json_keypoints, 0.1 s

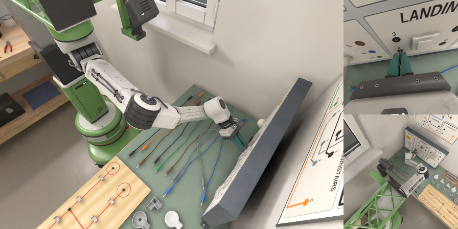R 1001 239 954, 76 0 -64, -1 -100 0, 10. Base. Camera 994 -226 1691, -39 43 -81, 76 65 -2
{"arm": {"points": [909.1, 239.8, 1031.3, 1001.0, 254.3, 954.0, 1000.8, 224.3, 954.0]}, "base": [0.0, 0.0, 0.000]}

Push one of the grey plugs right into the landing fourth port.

{"arm": {"points": [922.7, 239.7, 1031.4, 1015.0, 249.3, 954.7, 1014.9, 229.3, 954.6]}, "base": [0.1, 0.0, 0.000]}
